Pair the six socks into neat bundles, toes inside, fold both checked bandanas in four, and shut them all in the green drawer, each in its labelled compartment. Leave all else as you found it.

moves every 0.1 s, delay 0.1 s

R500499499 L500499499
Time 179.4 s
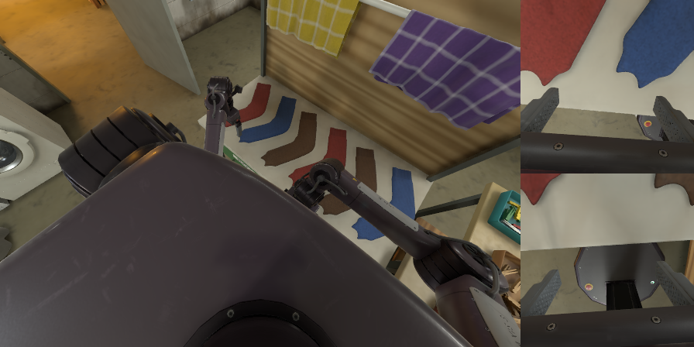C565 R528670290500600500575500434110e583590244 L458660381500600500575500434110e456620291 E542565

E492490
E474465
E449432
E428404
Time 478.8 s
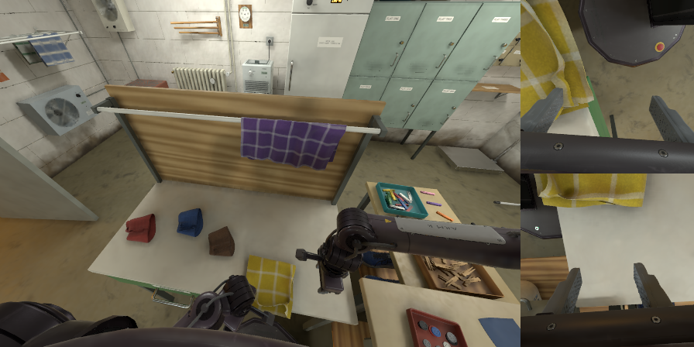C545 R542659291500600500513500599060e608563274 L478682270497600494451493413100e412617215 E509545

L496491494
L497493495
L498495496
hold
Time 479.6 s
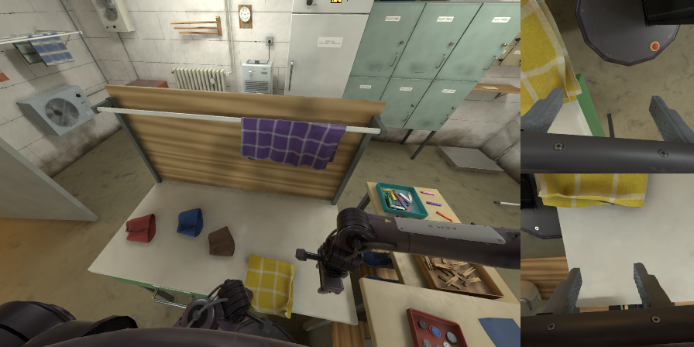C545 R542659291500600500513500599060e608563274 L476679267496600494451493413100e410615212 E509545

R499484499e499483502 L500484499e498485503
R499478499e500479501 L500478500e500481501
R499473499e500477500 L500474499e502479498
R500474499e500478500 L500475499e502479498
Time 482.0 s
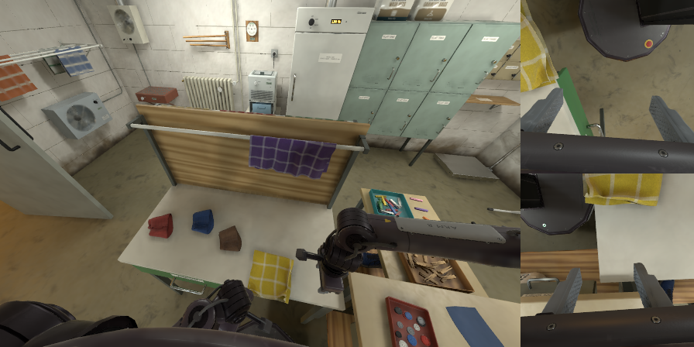C544 R542659293500600501513499599060e609563277 L477679269497600495451494413100e409615217 E509545

hold
hold
hold
hold
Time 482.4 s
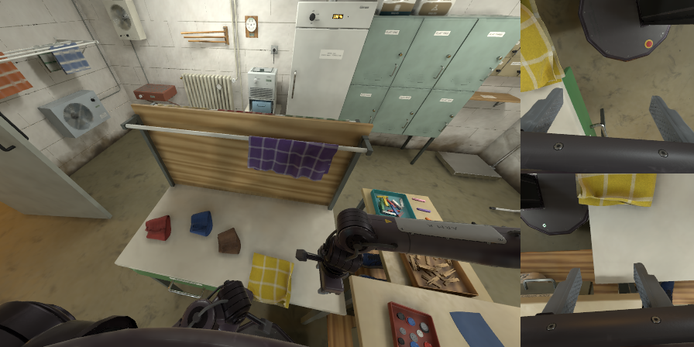C545 R542659290500600500513500599060e608562273 L476679267496600494451493413100e408615213 E509545

hold
hold
R501497504501500500493 L500497506501499499493
R501493505503500499500 L500492509503498499500
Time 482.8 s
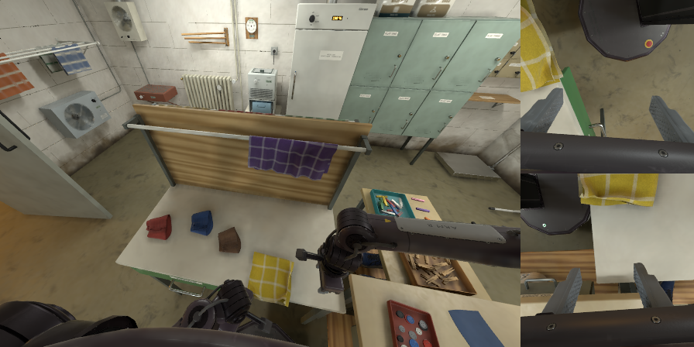C545 R542659291500600500513500599060e608563274 L476679268496600494451493413100e409615214 E509545

R502489508505500499500 L500485516506497498500
R503485513507500499492 L500480525508496497500
R505480519509501499500 L501476533509494497500
R506478522510501498500 L502472539511493496493
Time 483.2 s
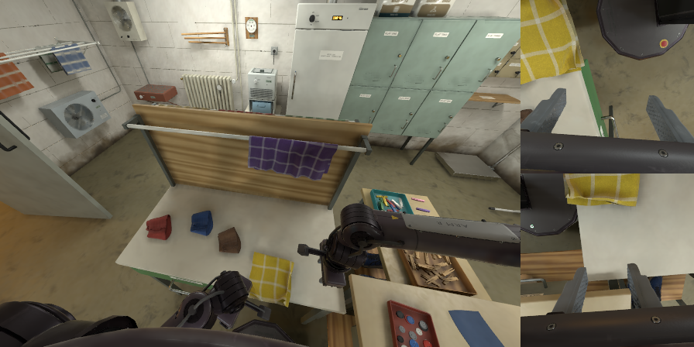C545 R544654296501600509513491599046e609560273 L477672277500600504456503410093e408615215 E509545

R506477523511500498500 L502470541512493496500
R506477523511500498500 L501470541511493496493
R506476522510501498500 L501470540511493496500
R506476522510501498500 L501470539512493496493
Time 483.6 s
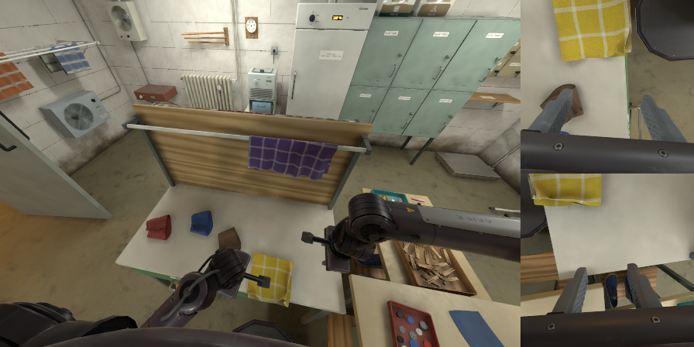C545 R547644307504597525513475596046e611556271 L477659295505598520466521408079e410618221 E509545

R505477522511500498500e502489497 L501470540512493496500
R505477522511500498500e503489496 L500470540511493496493e505507524
R506476522510500499500e503491496 L501470539511493496500e507509525
R506475522510501499500 L501469538511494496493e508508526
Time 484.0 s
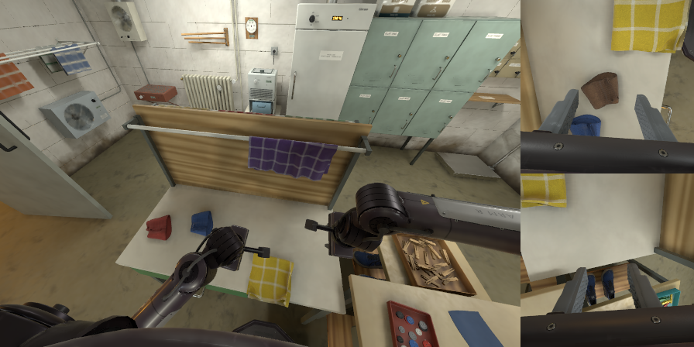C545 R549634317506592540513460591046e612551269 L478646313507592538478538410065e411621231 E509545

R505473523510501498500 L502466537510495496500
R504472522508500498500 L503465534509496497493
R504470521507500499500e499483499 L503463532508498498500
R504469522506500499500e498478499 L503462530506499499495
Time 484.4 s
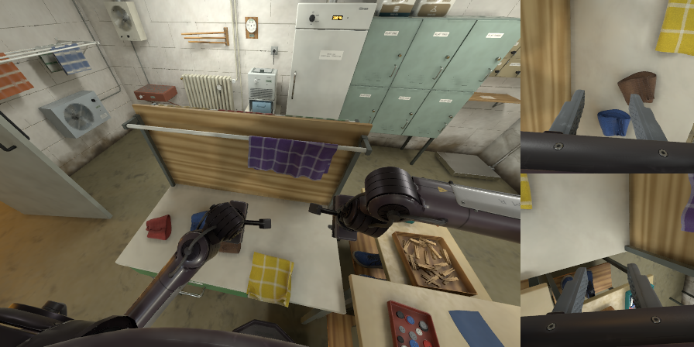C545 R552622327508586551513448585046e613548268 L479631329508586551486552415051e416624242 E509545

R503468521505500499500e498481499 L504461528506500499500
R503468521505500499500e498484499 L505461528506500499500
R503467521506500499500e496481499 L505461528505500499500
R503467522506500499500e496483499 L504460529505500499500
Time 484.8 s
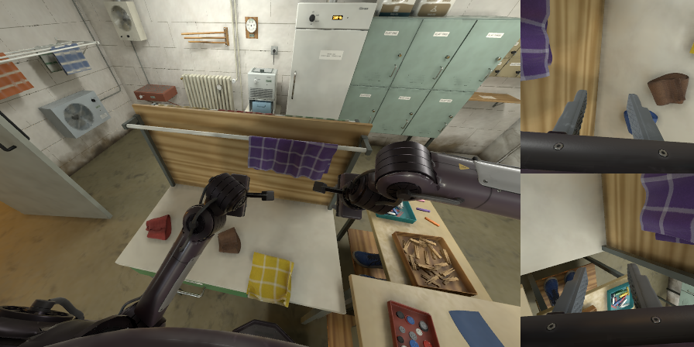C545 R553608337509581558512441580046e612539267 L481614342509581558487559420046e427625255 E509545

R503467521505500499500e497489500 L504461529506500499500
R503467521505500499500e497491501 L504460528506500499500
R502468521506500499500e496492502 L504460528506500499500
R503469522506500499500e496493502 L504462528505500499500
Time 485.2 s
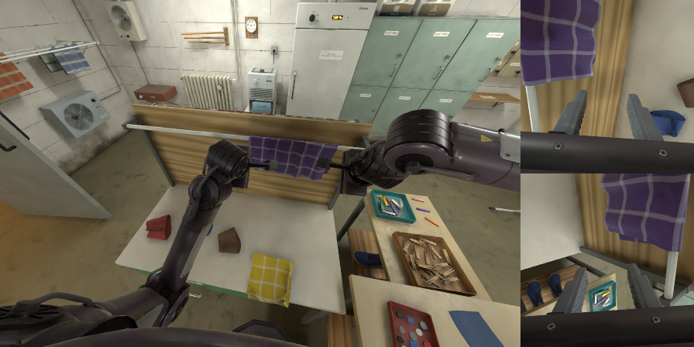C545 R555594347510576564512435575046e611533266 L483597355510576564488565425046e437622270 E509545

R503473523504500499500e495493504 L504468529
R503478525503500500500e493494507 L504474530499500500500
R504486527 L504483532495500501500
R505493529500501500500 L505492533491500502500
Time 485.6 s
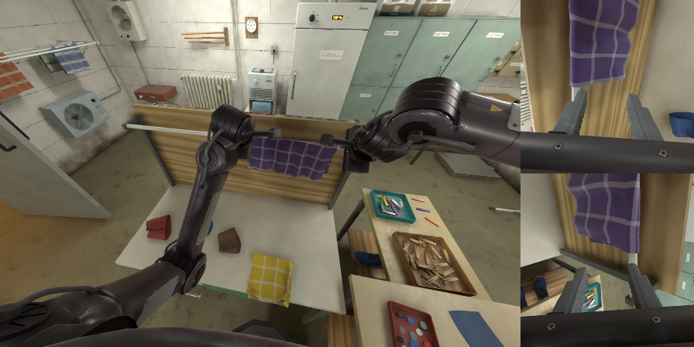C545 R556584358510572568511431571046e609530267 L485584369510575565488566425046e446614284 E509545

R504499531499501500500 L505498533488500502500
R504501531 L504501533487500502500
R503501528499500500500 L503501529488501502500
R503501522498500500500 L502500523490501502500
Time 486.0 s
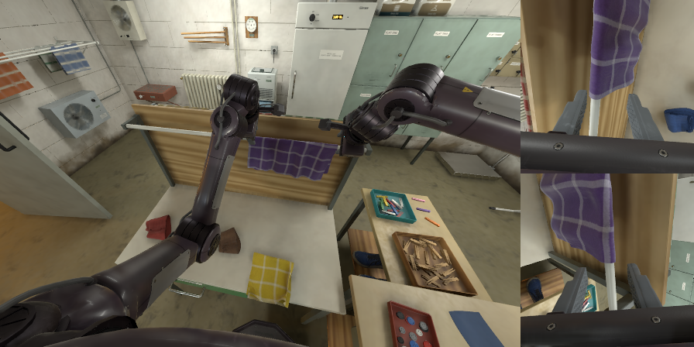C545 R559583372511573567512432572046e604530272 L487584384508587549486550415046e455601296 E509545

R501500515 L501500515493500501500
R500499508 L500500509495500500500
R499499502 L499499503498500500500
hold
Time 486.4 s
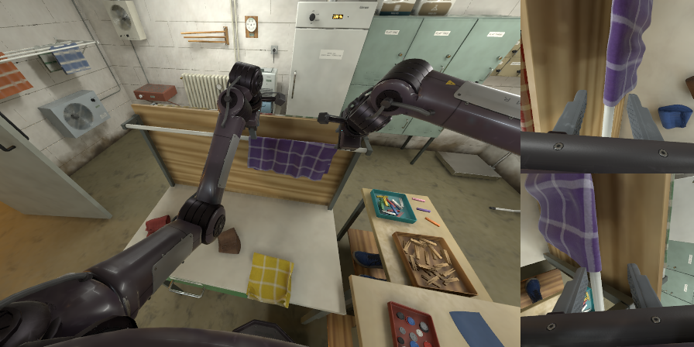C545 R560584378511574566512433573046e601530276 L488584391507592539484540410046e459591302 E509545

R499499499
hold
L499500499500500500493
L499501500
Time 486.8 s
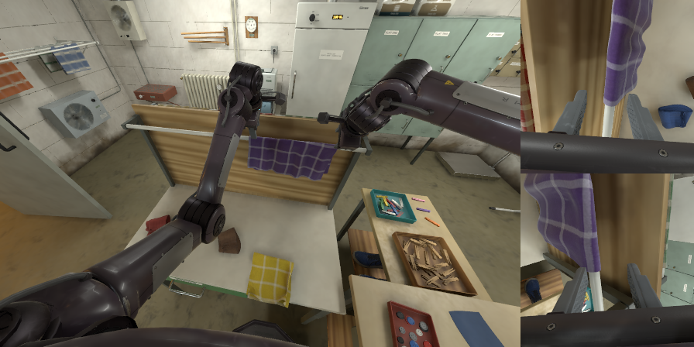C545 R560584379511574566512433573046e601530277 L488584391507591540484541410046e459591303 E509545

L498502500499500500500
R499499498 L497504500498500500500
L497505500497500501500
L497507501496500501497
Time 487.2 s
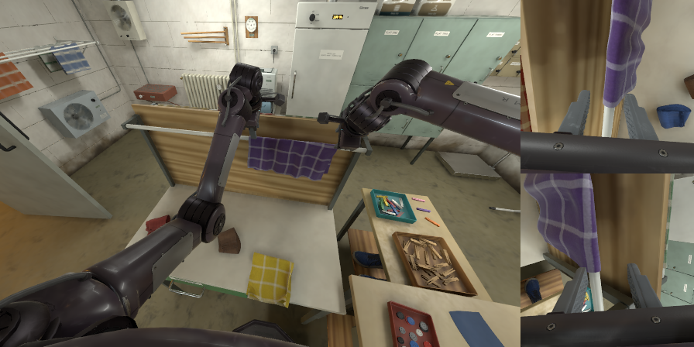C545 R560584379511574566512433573046e601530276 L488586391507592538484538409039e459590303 E509545

L497508502495499501500
L498509502495499501500
L498508501496500501500
L498508501496500501500
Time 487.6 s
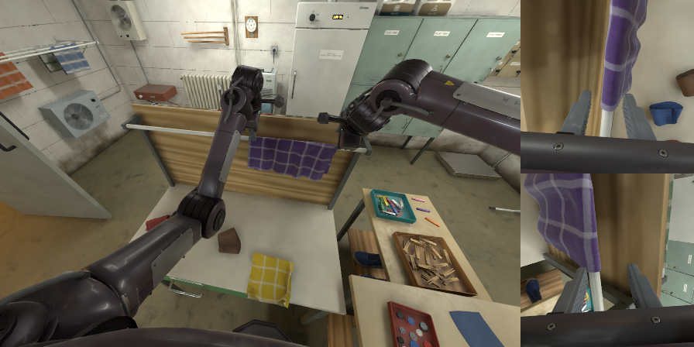C545 R560584379511574566512433573046e601530276 L488589393505595532485532406036e459588304 E509545

L499507501496500500500
L499507501496500500500
L499506501496500501500
L499506501497500501500
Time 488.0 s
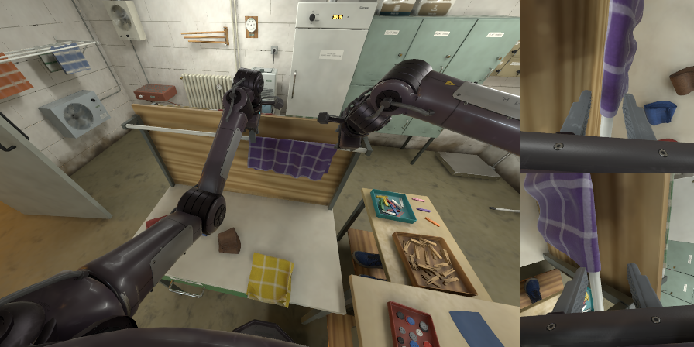C545 R560584379511574566512433573046e601530276 L487593394504597525484525404036e459585305 E509545

L499504501497500500500
L499502501
L499501501499500500500
L499501500
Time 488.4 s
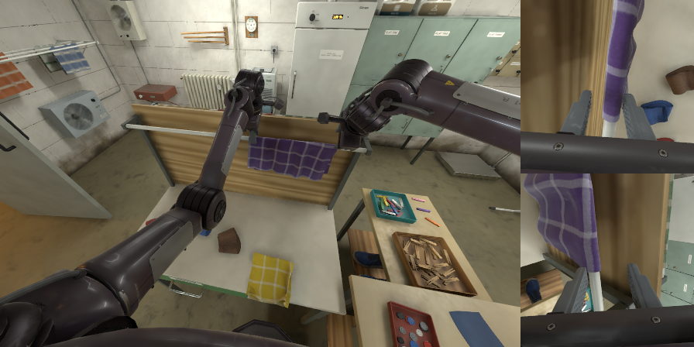C545 R560584379511574566512433573046e601530276 L488595395503598521484521404036e460583306 E509545

L499500500
L499500500
L499501500
L499503500
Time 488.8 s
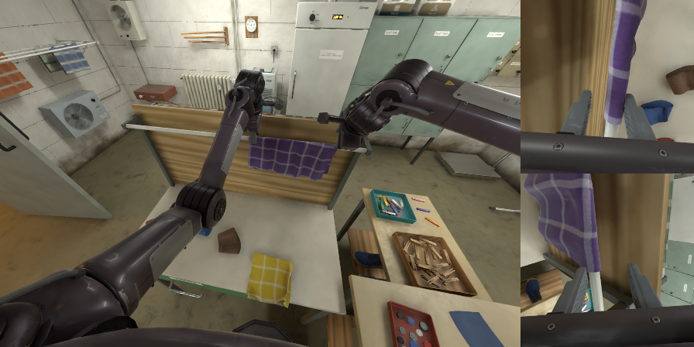C545 R560584379511574566512433573046e601530276 L488595396503598520484521403036e460582307 E509545

L499503500
L499504500
L499504500
L499504500
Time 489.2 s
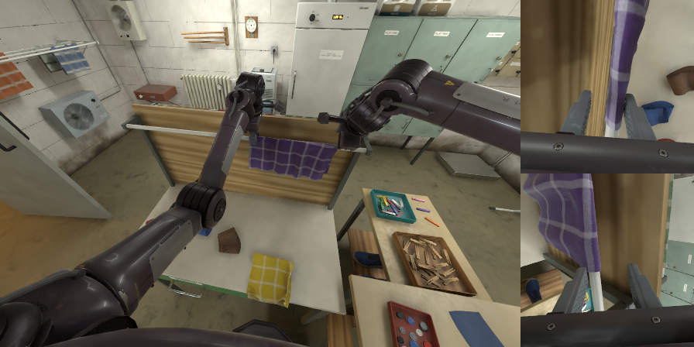C545 R560584379511574566512433573046e601530277 L488597397503598520484521403037e460582307 E509545

L499503500
L499503500
L499503500
L499503500
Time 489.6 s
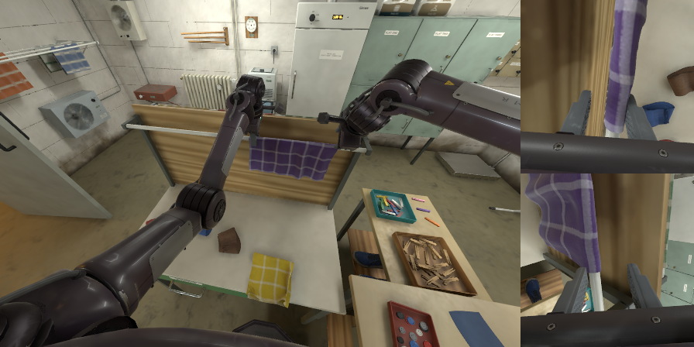C545 R560584379511574566512433573046e601530277 L488599397503598520484521403037e459582307 E509545

L499503500
hold
L498501499
hold
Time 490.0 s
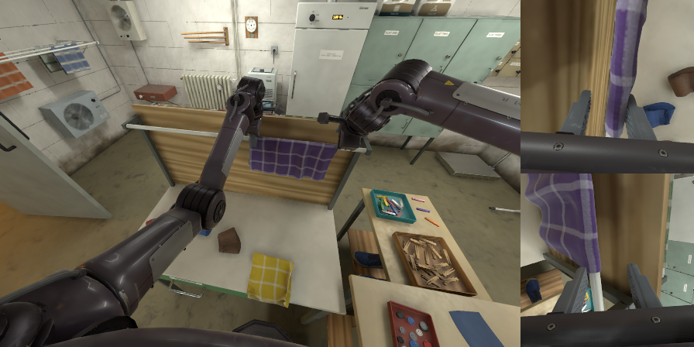C545 R560584379511574566512433573046e601530277 L488600397503598520484521403037e459583307 E509545

hold
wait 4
R498500499499501500500
R498502499498501500500
R497505499496500501500 L498500497
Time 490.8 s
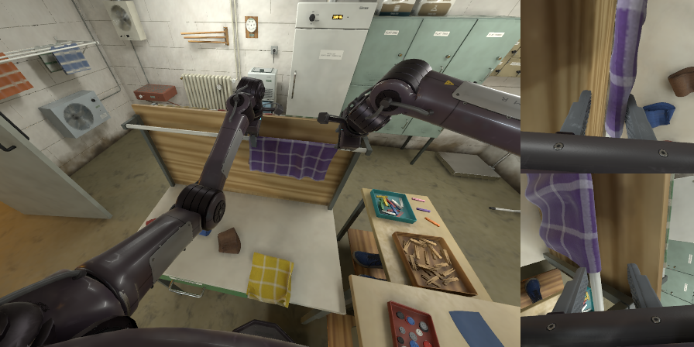C545 R560584379511575566512433574046e600530277 L488600397503598521484521404037e459583307 E509545

R496507498495500501500e491498507 L498500496
R495508499494500501500 L499499496
R495508499494500501500 L499498495
R495508499494500501500 L498498494
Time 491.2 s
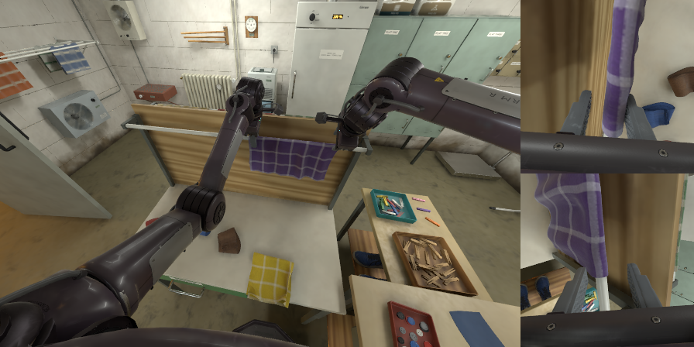C545 R559587379510579560514439578046e598529279 L488600396503598520484521403036e459584306 E509545

R497508500495500501500 L498497495
R498507501496500501500 L498495496
R500507502497500500500 L499495496
R500506503498500500500 L499495496
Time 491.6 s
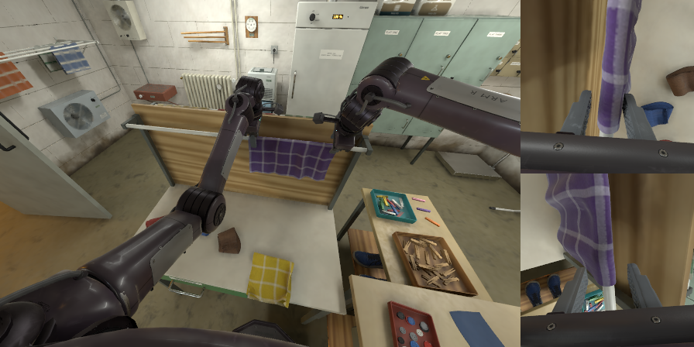C545 R558591379509584553514446583046e595530282 L488599395503598521484521404036e459585306 E509545

R500506502498500500500 L499494496
R500506502498500500500 L499494496
R499505501498500500500 L499495497
R499502501 L498497497
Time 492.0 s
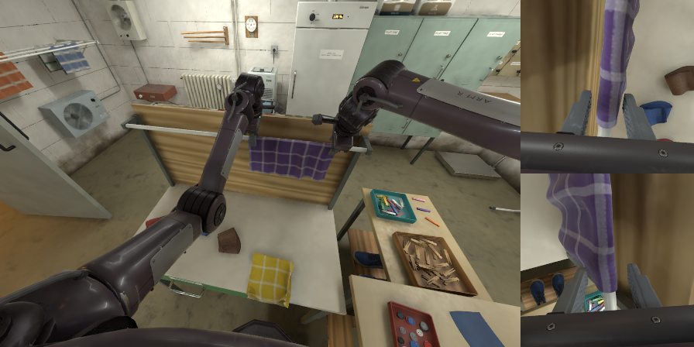C545 R558594381509586550514449585046e592531284 L488597394503598521484521404036e459585305 E509545

R499501500 L498497498
R499500499500500501500 L499498498
hold
hold
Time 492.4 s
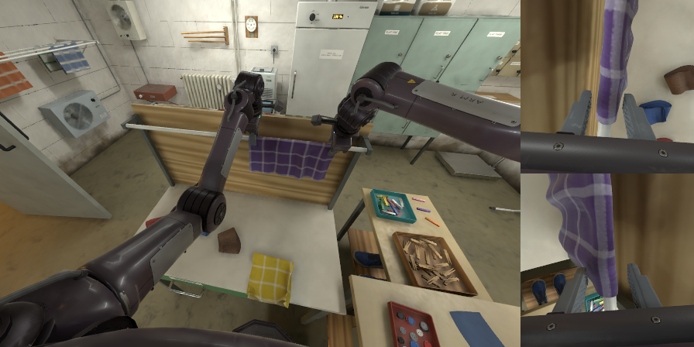C545 R558595382508587549515450585046e592532284 L487596394503598520484521404036e460584306 E509545

hold
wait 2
R499499498500500499497 L499499498500500500497
hold
R499499498500500500500
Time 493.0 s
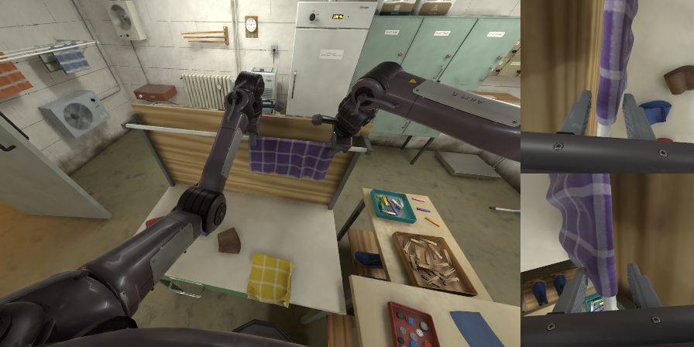C545 R558595382509587549515450585046e592532284 L487596394503598520484521403036e460584306 E509545

hold
R499499499500500500497 L499500499500500500497
hold
R499500498500500500497 L498499498500500500497
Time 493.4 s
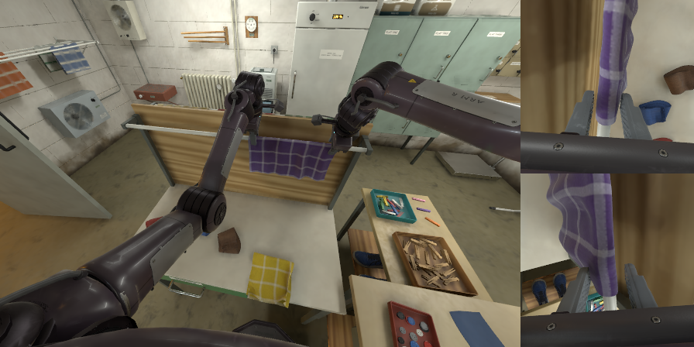C545 R558595382509587549515450585039e592532285 L488596394503598520484521403030e460584306 E509545

hold
R499499498500500500497 L499499498501500500497
hold
R499498499500500500497 L499500498500500500497
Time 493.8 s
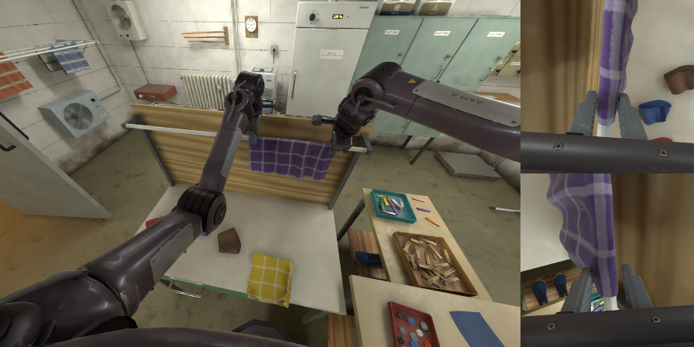C545 R558595382509587549515450585033e592532284 L487596394503598521484521404024e460584306 E509545

hold
R499499498500500500497 L498499499500500499497
hold
R499499498500500500497 L499499497500500500497
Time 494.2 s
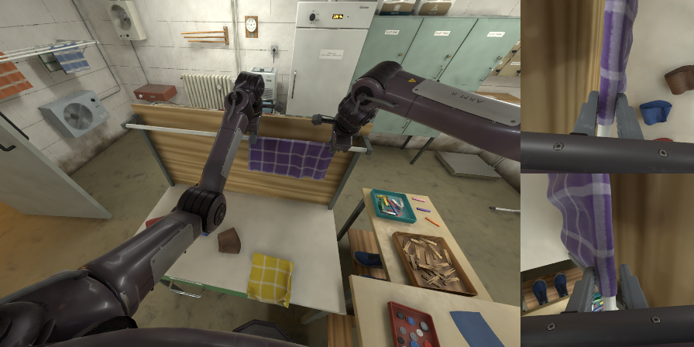C545 R558595382508587549515450586027e591532284 L487596394503598521484521404019e459584305 E509545

hold
R498499498500500500497
hold
R499499498501500500497
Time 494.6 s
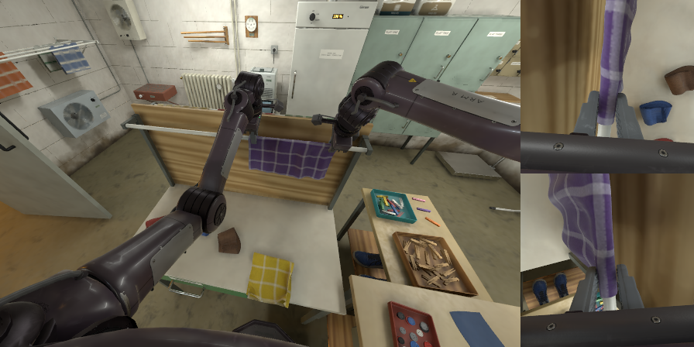C545 R558595382508587549515451586022e591531284 L487596394503598521484521404019e460585305 E509545

hold
R499499498500500500497
hold
hold
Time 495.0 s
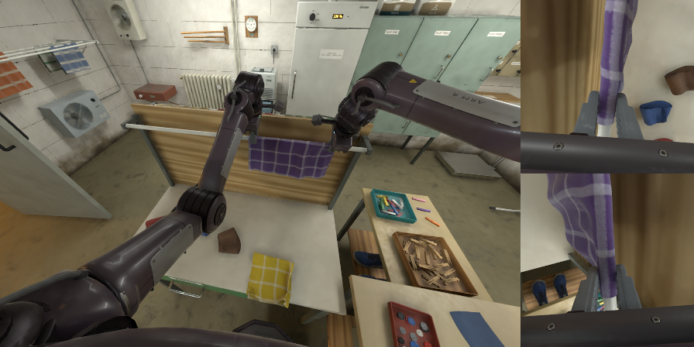C545 R558595382508587549515450585019e592532284 L487596394503598521484521404019e459585305 E509545

hold
hold
hold
hold
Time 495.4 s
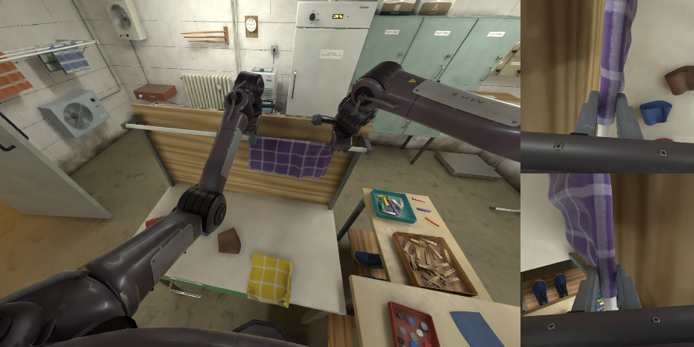C545 R558595382508587549515450586019e592532284 L487596394503598521484521404019e460585305 E509545

hold
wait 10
R500498498
hold
hold
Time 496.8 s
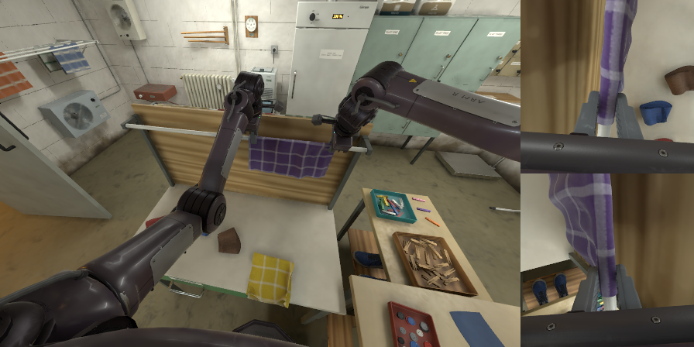C545 R558595381508587549514450586019e592532284 L487596394503598521484521404019e460585305 E509545

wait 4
R499498497
R499497497 L499498497
L499497497
R499497497
R499496497 L499496497
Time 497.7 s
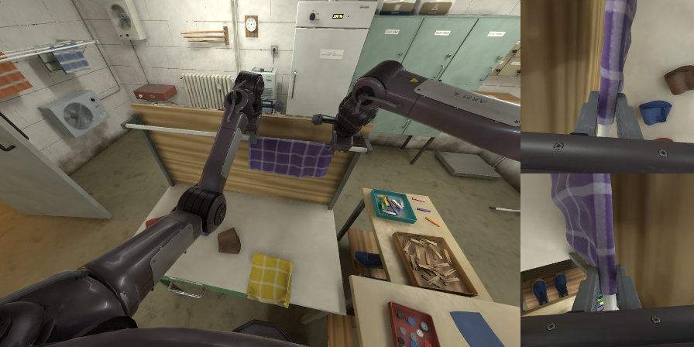C545 R558595381508587549515450586019e592531284 L487596393503598521484521404019e460584305 E509545

R499496497 L499496497
R498496497 L499496497
R499497497 L498496497
R499497497
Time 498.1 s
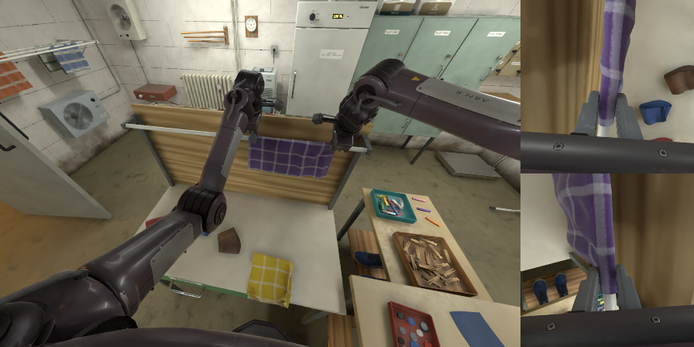C545 R558594381508587549515450586018e592531284 L487595393503598521484521404018e460584305 E509545

R499497497 L499497497
R498497497 L499496497
R498497497
R499497497500500500497 L498497497
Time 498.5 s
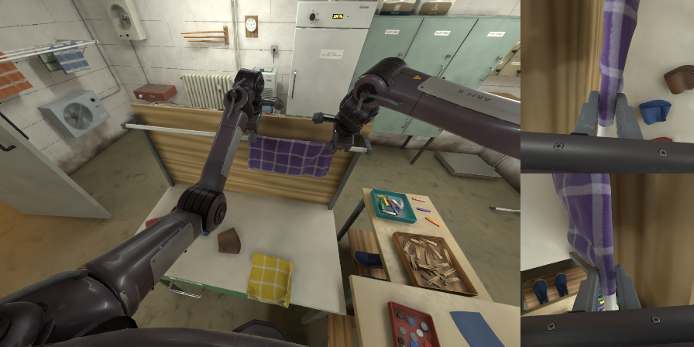C545 R558593380508587549515450586018e592531283 L487594393503598521484521404018e460584305 E509545

R499498497 L498497498
R499499497500500500497
R499498497 L499497497
R499498497500500499497 L499498498500500500497
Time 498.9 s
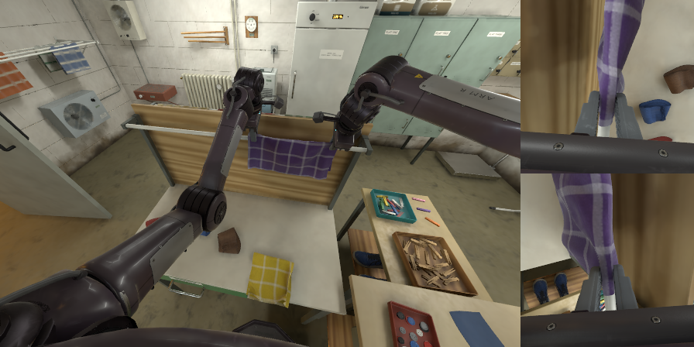C545 R558592380508587549515450585014e592531284 L487593393503598521484521404017e460584306 E509545

L499499498
R498498498500500500500 L499499498500500500497
L499498498
R499497497 L499498498500500500497
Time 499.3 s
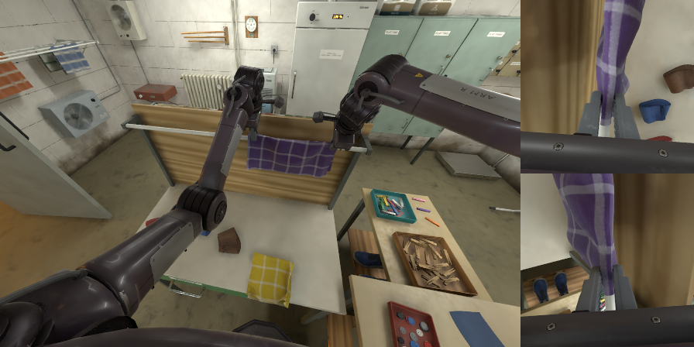C545 R558592380509587549515450585013e592530283 L487592393503598521484521404014e460583306 E509545

L499498498
R499498498 L499498498
R498497498 L498497498500500500497
R498497497
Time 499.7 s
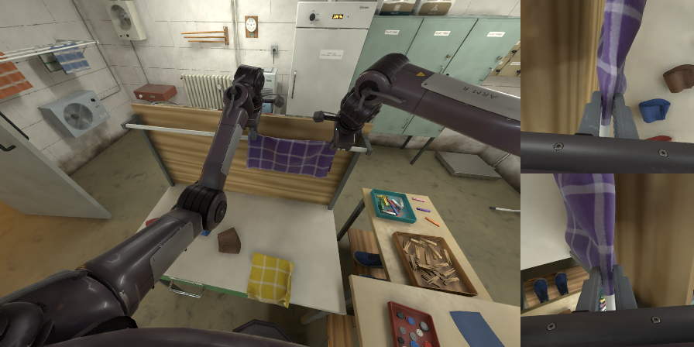C545 R558591379509587549515450586013e593530283 L487592393503598521484521404012e460583306 E509545

L498498498
R499497497 L499497497
hold
L499498498
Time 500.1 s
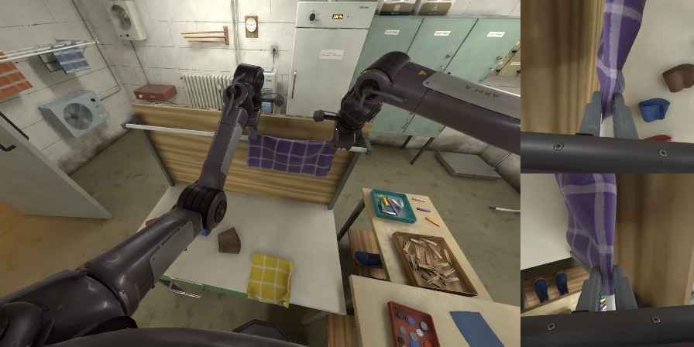C545 R558590379508587549515450585013e593530283 L487591393503598521484521404012e460583306 E509545

R499498498 L499498498
hold
R499498498 L499498498
hold
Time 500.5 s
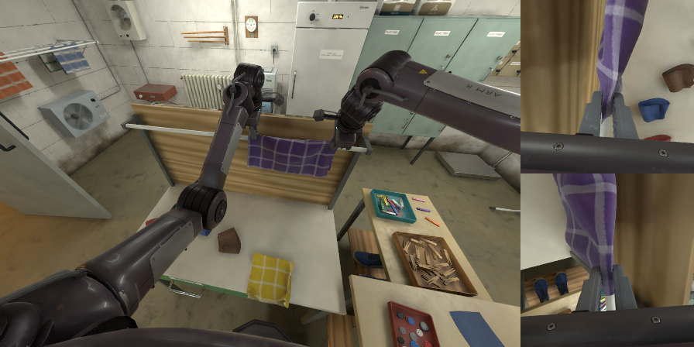C545 R558590379508587549515450585013e593530283 L487590393503598521484521404012e460583306 E509545

hold
hold
hold
hold
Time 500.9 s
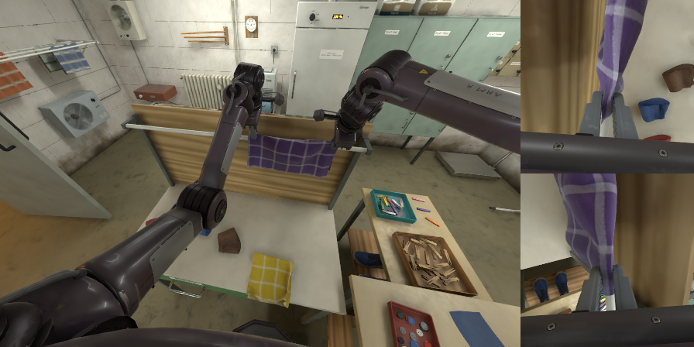C545 R558590379508587549515450585013e593529283 L487590392503598521484521404012e460582306 E509545

hold
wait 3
R499499498500500500495 L498499498500500500496
hold
hold
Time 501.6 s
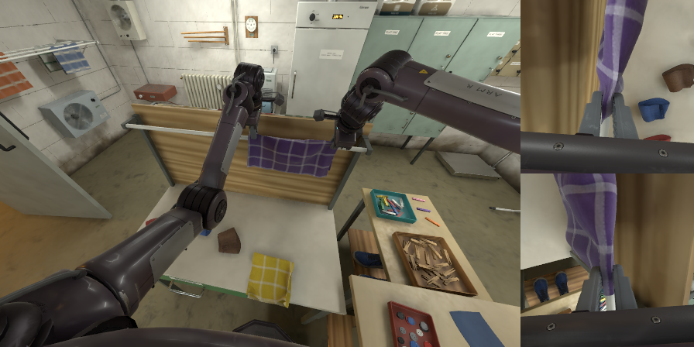C545 R558590379508587549515450585013e593529283 L487590392503598521484521404012e460582306 E509545

R499499498500500500504
R499499498500500500504
hold
R499499499
